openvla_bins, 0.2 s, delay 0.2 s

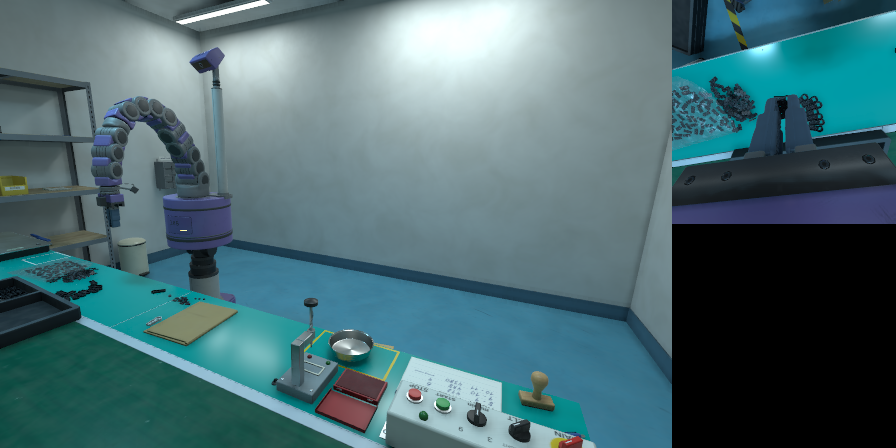R -895 -1 1306, -2 98 22, 87 12 -48, 11. Base. Camera 520, 1 -98 -21

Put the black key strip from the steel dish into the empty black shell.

136 133 125 129 109 124 22 128 128 128
